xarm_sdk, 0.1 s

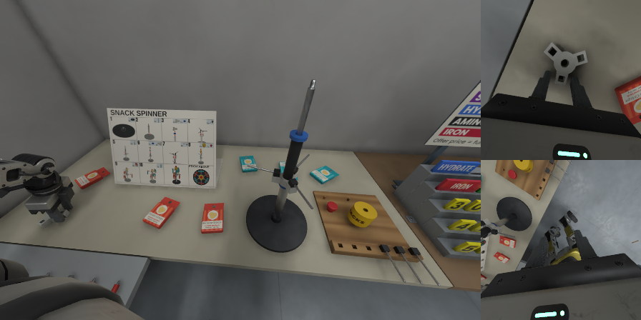R 271 -220 373, 0 0 -100, -50 -87 0, 51. L 199 699 17, -15 21 -97, 83 55 0, 39. Base. Head 20 40. Camera 120 29 506, 72 26 -64, 34 -94 0
right.set_servo_cartesian([271.4, -220.2, 372.6, -179.9, 0.2, -30.0])
right.set_gripper_position(396)
left.set_servo_cartesian([198.9, 698.6, 17.0, -179.8, -15.0, 123.5])
left.set_gripper_position(300)
base.move(0.0, 0.0, 0.0)
head.move(19.9, 40.1)

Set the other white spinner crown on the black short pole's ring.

right.set_servo_cartesian([271.5, -220.2, 372.4, -180.0, 0.1, -30.0])
left.set_servo_cartesian([199.1, 698.9, 16.4, -179.8, -15.0, 123.5])
left.set_gripper_position(0)
base.move(0.1, 0.0, 0.0)
